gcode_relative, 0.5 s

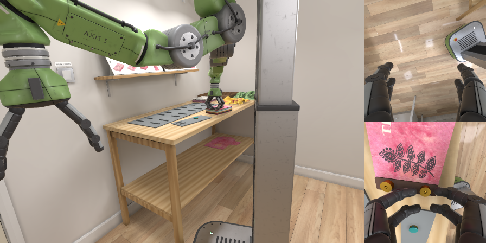R 189 -606 37, 4 10 -99, -93 38 0, 30, tips 19 -23 130, 18 24 130, -18 17 131, -18 -17 130. L 291 509 194, 0 0 -100, -56 -83 0, 126, tips 18 74 147, 18 -74 147, -18 -74 147, -18 74 147. Base. Camera -43 743 324, 32 -91 -25, -95 -31 -7

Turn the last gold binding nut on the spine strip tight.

T1 G91 G1 X0.0 Y0.0 Z0.0 A0.0 B0.0 C0.0 S25.3
T1 M100 (thumb) 0.0 1.1 0.0
T1 M100 (index) 0.0 -5.4 -0.2
